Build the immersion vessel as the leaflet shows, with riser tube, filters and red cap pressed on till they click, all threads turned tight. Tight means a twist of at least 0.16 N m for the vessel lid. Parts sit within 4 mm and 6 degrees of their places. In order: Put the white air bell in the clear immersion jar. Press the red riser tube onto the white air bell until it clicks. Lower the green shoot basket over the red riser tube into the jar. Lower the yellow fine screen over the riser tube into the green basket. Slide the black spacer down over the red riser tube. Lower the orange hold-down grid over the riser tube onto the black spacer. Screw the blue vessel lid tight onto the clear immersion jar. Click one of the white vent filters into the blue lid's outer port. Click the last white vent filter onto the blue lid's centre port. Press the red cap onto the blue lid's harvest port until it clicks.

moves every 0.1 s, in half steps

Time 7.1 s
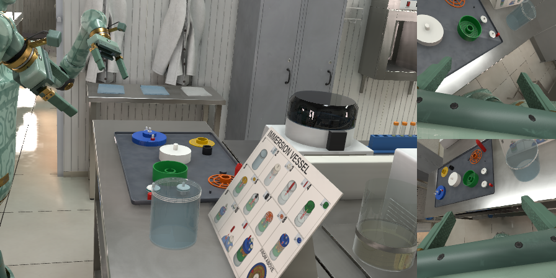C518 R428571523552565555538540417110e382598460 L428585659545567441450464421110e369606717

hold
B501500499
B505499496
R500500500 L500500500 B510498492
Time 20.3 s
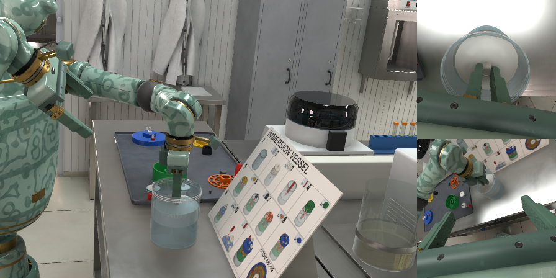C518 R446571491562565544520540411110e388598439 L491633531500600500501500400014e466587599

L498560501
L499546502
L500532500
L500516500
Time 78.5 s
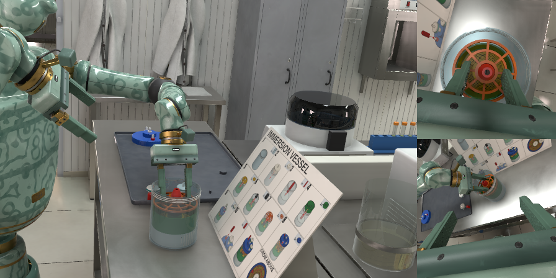C518 R449576493564563544525538411105e387603440 L491632531513587453404500474054e471590627

R534578528492484477500 L499446502
R536586533493482475500e478598535 L498428508
R536586533493484473500e473598542 L496426515502496501500
R536586533495484474500e466594547 L493442540504492501500
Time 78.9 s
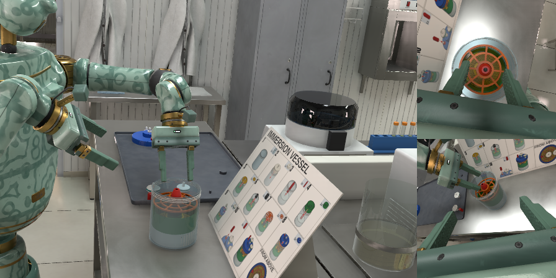C518 R457594499569554549541527413105e383622447 L491618532513587453404500472054e472582628

R536586533495484474500e463588550 L488466565506490502500
R536584533497484474500 L481486588506488502500
R536584533497484472500 L479496604508484502500
R537582531499486473500 L478500608507484504500
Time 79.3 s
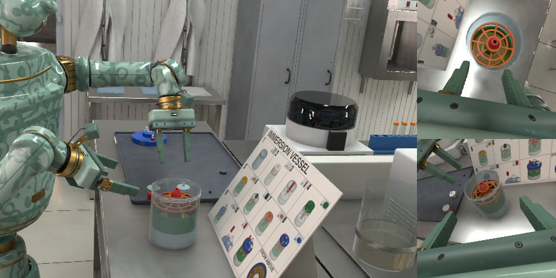C518 R465612506571541557556515419105e375639458 L488614549517589458407501463054e470578643

R535582531501486475500 L478504608509484505500
R531578530500486477500e475546557 L478504608509484505500
R529574531500488477500 L477504610509482505500
R523562527501490482500 L475502609509482505500
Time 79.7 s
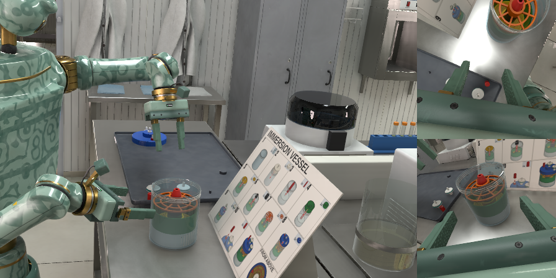C518 R472629513571528564566504425105e369649470 L483615572519592465412500452054e463577662

R519550522502492486500 L475502609509484507500
R511528512500494492500 L478502608507484506500
L477502610507484506500
R500498500500500500500 L475502611509482505500
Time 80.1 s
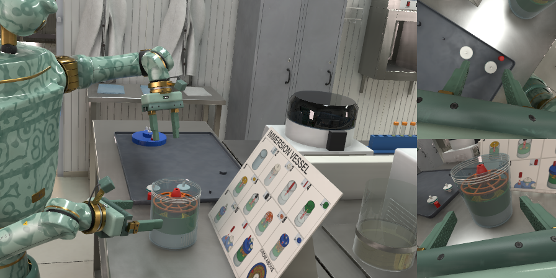C518 R475636516570523568570500428105e369652474 L479615595520594472418500442054e451578679

L475502609509482507500
L477502610509484507500
L478502608509484507500
L475502609507482506500
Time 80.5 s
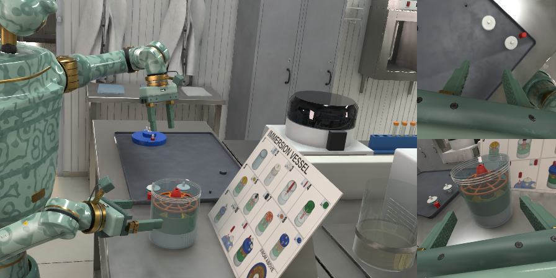C518 R475636516570523568569500428105e369652474 L474615618519596479426500433054e434579693

L475502609507482506500
L476502607507484506500
L476502607508484508500
L475502609508482508500e416518526
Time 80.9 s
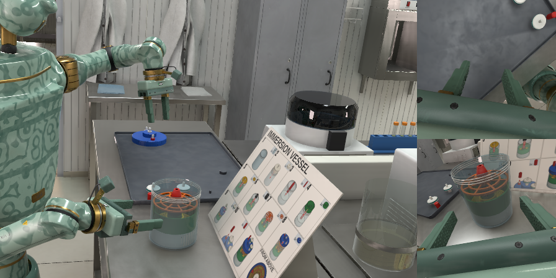C518 R475636516570523568569500428105e369652474 L468616641517597485435500424054e414581702

L475502609506482508500
L477502610507484506500
L475502609507484506500
L475502609506482508500e432500504
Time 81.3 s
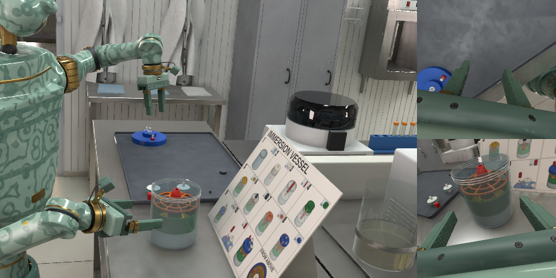C518 R475636516570523568569500428105e369652474 L463616664514599491445500417054e397584705

L475502609506482508500e442500500
L475502611506482508500
L475504609506484508500
L476508607506484508500
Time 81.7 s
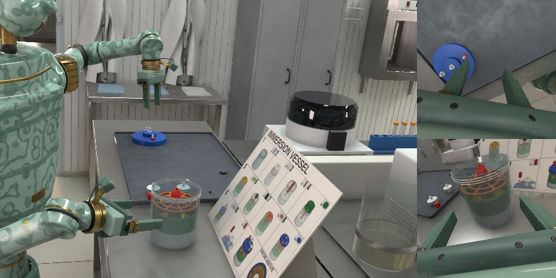C518 R475636516570523568569500428105e369652474 L458617686509599495456499410054e386582704

L477514604506482510500e474488497
L478532592506480510500e484496498
L481550576506480510500e488504499
L486560550506484508500e496510499
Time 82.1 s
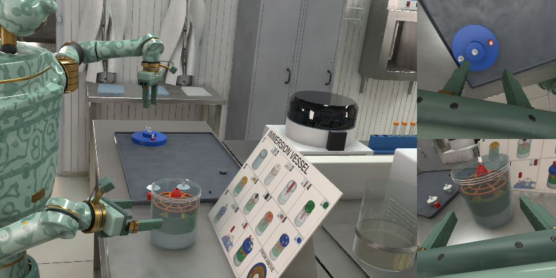C518 R475636516570523568569500428105e369651474 L454623705503600498469499405054e381581704

L493558525505488505500
L497536512503492503500
L499510504
hold
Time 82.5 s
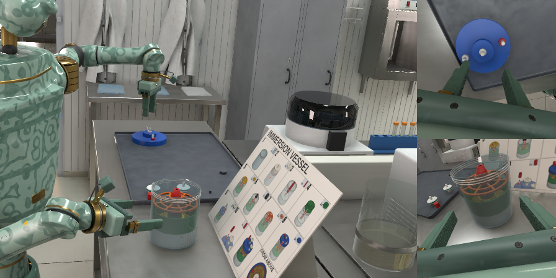C518 R475636516570523568569500428105e369652474 L453631709500600500475500403054e381583704

hold
R509514511 L503520503500498500516
R521528522 L507542506500496500500
R529534529 L509556511500494500500
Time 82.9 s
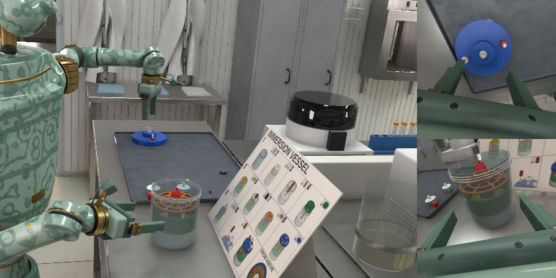C518 R477639518570523568569500428105e370653476 L453635709500600500476500403070e382584704

R530532527 L509558511500492500500e512522501
R525520524 L505548505e508524500
R519510520 L502536501
R517506519 L500528500
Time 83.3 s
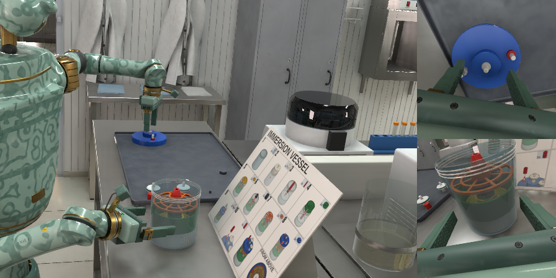C518 R483644524570523568570500428105e375654480 L455646711500600500480500402070e383588704

R517502515 L500526500
R510500509 L498526499
L498524499
L498514499
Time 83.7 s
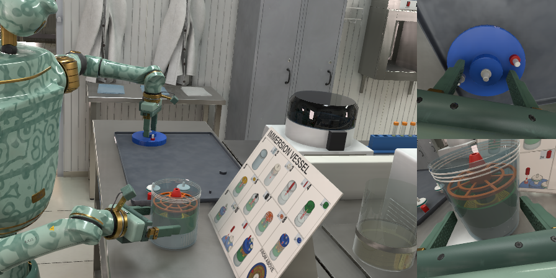C518 R485644526570523568569500428105e377654482 L455652711500600500480500402070e384589704

hold
L500500500
hold
L500500500500500500460
R500498500 L500498500500500500460
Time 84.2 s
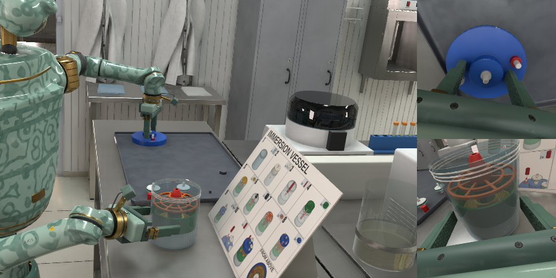C518 R485644526570523568569500428105e377654482 L455653711500600500480500402051e384589704

L498498499500500500460
L498498499500500500490
L500496500500500500490
L500478500500500500490
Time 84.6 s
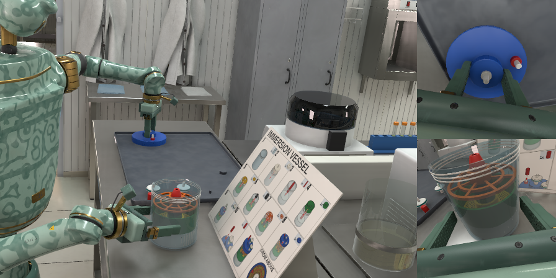C518 R485644526570523568569500428105e377654482 L455652711500600500480500402051e384589704

L501456498
L499432496500496500500e494486500
L501414490500492500500e502486501
L505408474500488500500
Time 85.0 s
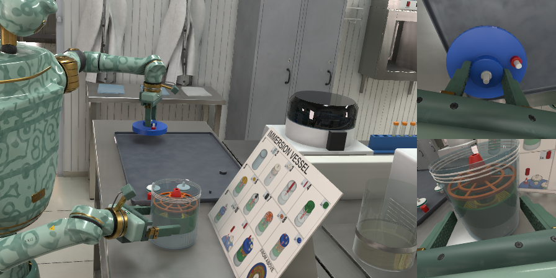C518 R485644526570523568569500428105e377654482 L455639710500600500482500402051e383586704

L510410457500486500500
L514420437500486500500
L515436419500486500500
L518458405500488500500
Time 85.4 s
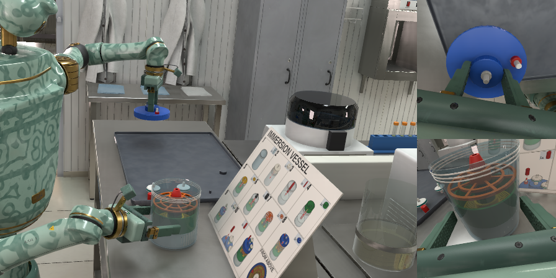C518 R485644526570523568569500428105e377654481 L458622697501600501492501400051e387582705

L520474400500488500500e551504502
L521486396498488501500e558512502
L519490395498490499500e565508498
L519494395500490500500
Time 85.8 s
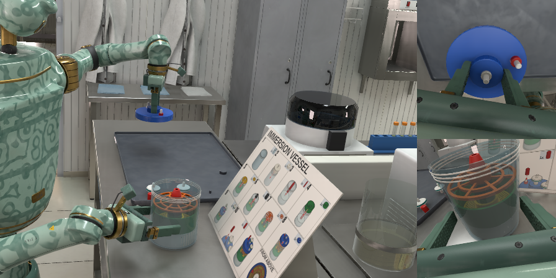C518 R485644526570523568569500428105e377654482 L462619676500600501501501400051e399583705

L522494394500490500500
L522494394498490499500
L519494395498490499500
L519494397498490499500
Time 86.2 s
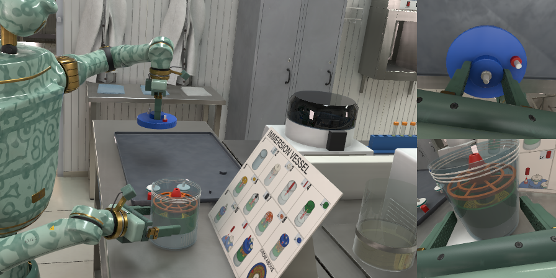C518 R485644526570523568569500428105e377654482 L466617654500600501508501400051e416581701

L519494395498490499500
L522494394498490499500
L522494394498490499500e594482446
L522494394498490499500
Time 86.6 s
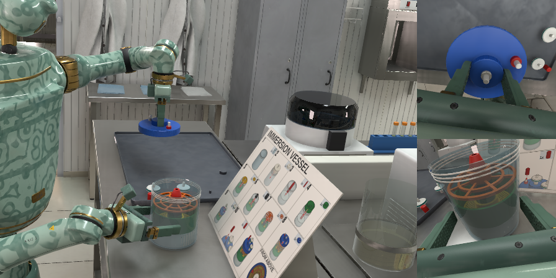C518 R485644526570523568569500428105e377654482 L471616631500600500516500401051e436579692

L519494395500490500500
L520494393500490500500
L522494394499490498500
L522494394499490498500
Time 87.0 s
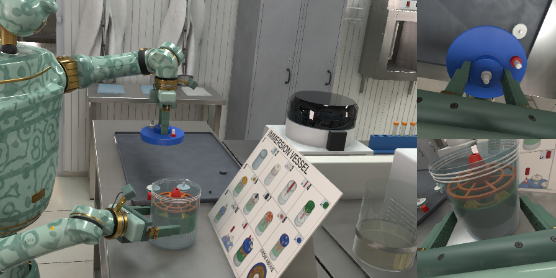C518 R485644526570523568569500428105e377654482 L475615609500600501523501403051e454576676

L522494394499490498500
L522494394498490499500
L522494394498490499500
L522494394499490498500
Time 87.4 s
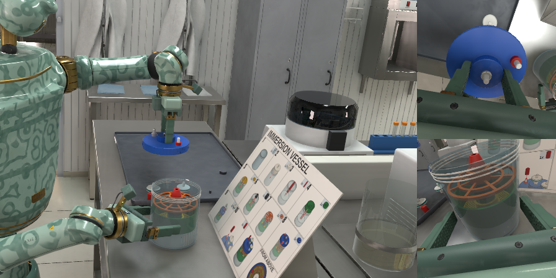C518 R485644526570523568569500428105e377654482 L479614587499600501530501405051e466575655

L521494396499490498500
L519494412498492499500
L515494432498494499500
L509496461499496498500
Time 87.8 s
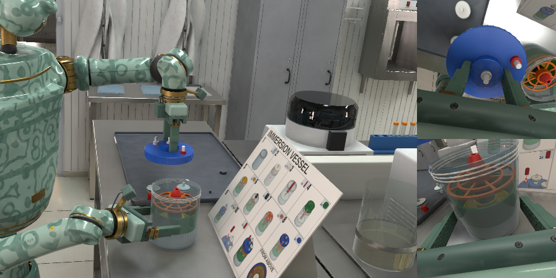C518 R485644526570523568569500428105e377654482 L483613568499600500536501407051e471574637

hold
hold
hold
hold
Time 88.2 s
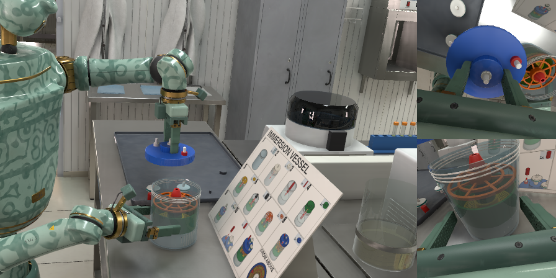C518 R485644526570523568569500428105e377654482 L484613567500600500536500407051e471574636

L505500474500482500500
L510500449500464500500
L516500421500448500500
L520500406499436498500
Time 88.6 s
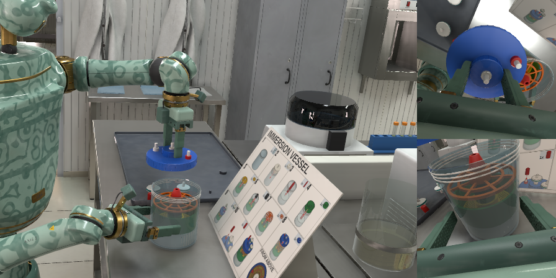C518 R485644526570523568569500428105e377654482 L486613557499600501557501418051e471574625

L520500400499430498500
L519500402499432498500
L517502418499442498500
L514506435499456498500
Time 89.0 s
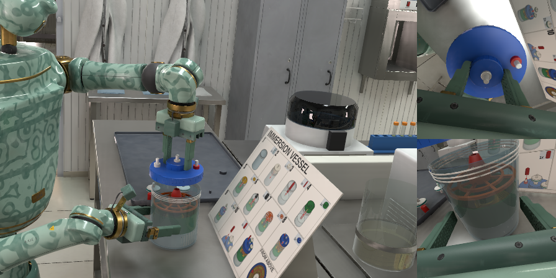C518 R485644526570523568569500428105e377654482 L490614537499600501589501454051e468575603

L506514462499474498500
L502522484499488498500
L501524496
L500522500
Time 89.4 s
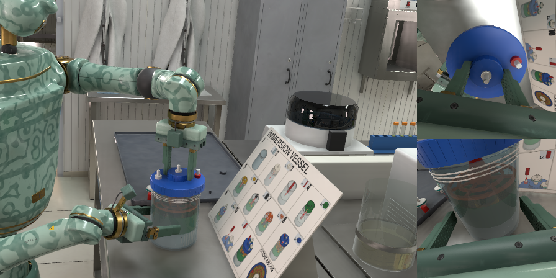C518 R485644526570523568569500428105e377654482 L491618532500600500594500465051e466577598

L499520502
L500524500
hold
L502514499
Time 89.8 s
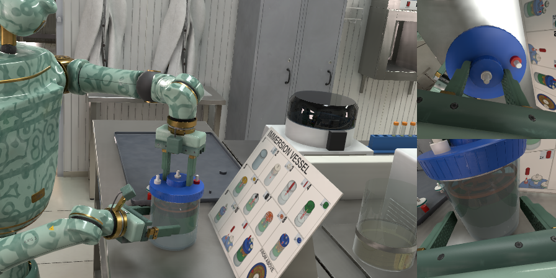C518 R485644526570523568569500428105e377654482 L491621531500600500594500465051e466580598

L499504502
hold
hold
R500500500 L499504502502524501500
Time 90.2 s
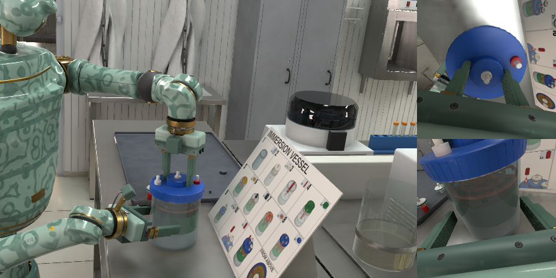C518 R485644526570523568569500428105e377654482 L491621532500600499594499465051e466580598

L499504502502550501500
L499504502504580501500
L499504502504604501500e499490498
R502500499 L499504502503616503500
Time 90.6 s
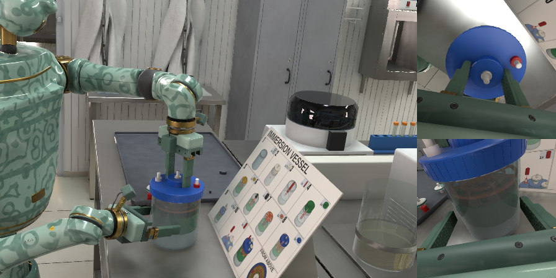C518 R485644526570523568569500428105e377654482 L491621531501600499562499422051e467578599

L499504502503620503500
L499504502506620502500
L499504504506618502500
L499506504506620502500
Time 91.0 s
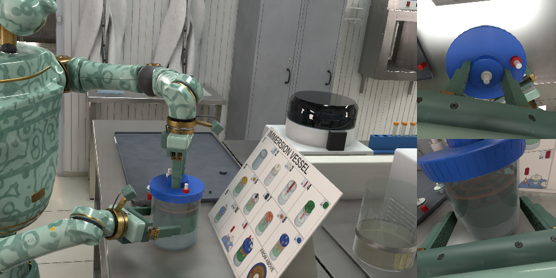C518 R486644526570523568569500428105e377653482 L491621531500600498481498402051e466575600

R500498500 L499506504506620500500
L499506504506618500500e496490493
L501506504507620498500
L500506506507620498500
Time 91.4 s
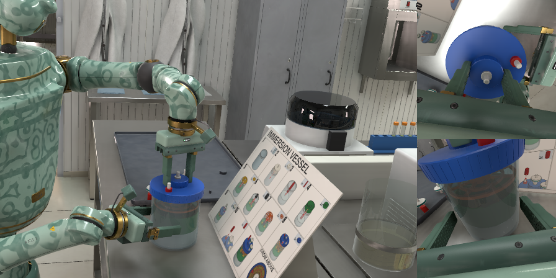C518 R486644526570523568569500428105e377653482 L491622531499600498412498452051e466572599

L500506506505620497500
L501506504503618497500
L501506504503620497500
L501506502503620497500
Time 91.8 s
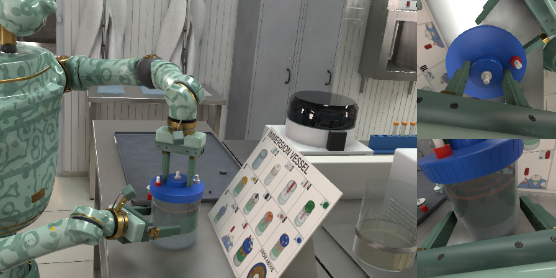C518 R486644526570523568569500428105e377653482 L491622531499600499407499536051e465569599

L501506502502618499500e498496499
L503506503501618498500
L503506503501620498500
L503506503502620499500
